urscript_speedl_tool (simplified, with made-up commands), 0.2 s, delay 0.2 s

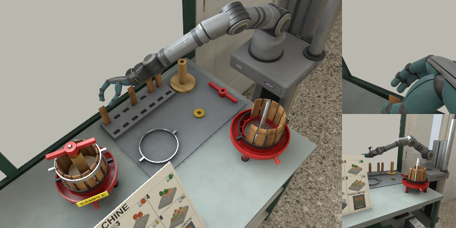R -284 861 709, -46 57 -68, -83 0 56, 27, tips 12 19 105, 20 59 105, 5 59 105. Base. Camera 1024, -5 80 59, 100 6 0

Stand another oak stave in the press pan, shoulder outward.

speedl(in_tool([-0.002, 0.000, 0.004, -0.04, 0.01, 0.02]), a=5)
rq_move(169)
set_thumb([0.000, 0.000, 0.000])
set_index([0.000, 0.000, 0.000])
set_middle([0.000, 0.000, 0.000])
set_base([0.000, 0.000, 0.00])
